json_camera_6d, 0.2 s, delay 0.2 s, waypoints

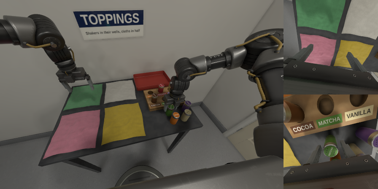R 186 90 614, 0 70 71, 97 -16 15, 62. L -343 -33 537, 0 70 72, 99 -11 10, 110. Base. Head -9 46. Camera 568, 0 -70 -72
{"right": {"position": [0.186, 0.090, 0.614], "rotation": [-0.222, -0.695, 0.684, 0.975, -0.162, 0.153], "gripper": 0.062}, "left": {"position": [-0.343, -0.033, 0.537], "rotation": [-0.150, -0.709, 0.689, 0.989, -0.108, 0.105], "gripper": 0.110}, "base": [0.000, 0.000, 0.000], "head": [-0.151, 0.800]}

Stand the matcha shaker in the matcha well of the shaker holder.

{"right": {"position": [0.186, 0.096, 0.620], "rotation": [-0.226, -0.700, 0.678, 0.974, -0.161, 0.158], "gripper": 0.062}, "left": {"position": [-0.344, -0.031, 0.537], "rotation": [-0.150, -0.709, 0.689, 0.989, -0.108, 0.105], "gripper": 0.110}, "base": [0.000, 0.000, -0.001], "head": [-0.151, 0.800]}
